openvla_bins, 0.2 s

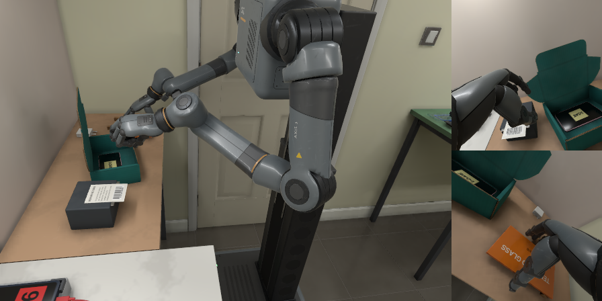R -352 -106 1236, -6 84 54, -98 6 -21, 96, tips 17 -13 122, 29 104 124, 6 107 125, -18 107 121. L -282 -24 821, -52 57 64, 83 15 54, 26, tips 17 -17 123, 26 -75 125, 6 -44 75, -13 -40 67. Base. Camera 626, 6 -84 -53

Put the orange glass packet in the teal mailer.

128 133 130 128 128 128 255 128 128 128 128 128 128 128 128 128 128 128 128 128 128 128 128 128 128 69 128 128 128 128 128 128 128 128 128 128 128 128 128 128 128
